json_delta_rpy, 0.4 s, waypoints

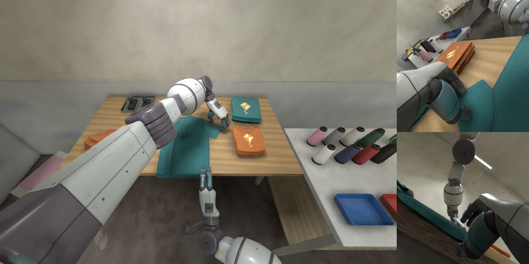R 521 -32 -5, 98 -1 -18, 18 0 98, 56, tips 21 20 153, 30 96 155, 6 96 155. L 822 -109 21, 0 -1 -100, 52 85 -1, 36, tips 21 -30 153, 30 -86 154, 6 -86 154. Base. Head 0 48. Camera 188 0 672, 67 0 -74, 0 -100 0

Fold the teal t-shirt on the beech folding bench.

{"right": {"position": {"x": 0.7, "y": -0.1, "z": 0.0}, "thumb": {"thumb_x": 0.1, "thumb_y": -0.3, "thumb_z": -0.1}, "index": {"index_x": 0.0, "index_y": -0.7, "index_z": 0.0}, "middle": {"middle_x": 0.0, "middle_y": 0.5, "middle_z": -0.5}}, "left": {"position": {"x": 1.0, "y": 2.1, "z": -3.6}, "grip": 0.21, "thumb": {"thumb_x": 0.0, "thumb_y": -5.0, "thumb_z": 0.0}, "index": {"index_x": 0.0, "index_y": 6.4, "index_z": 0.6}, "middle": {"middle_x": 0.0, "middle_y": 6.2, "middle_z": 0.7}}, "base": {"forward": -0.1, "left": 0.2, "turn_left": 0.0}}
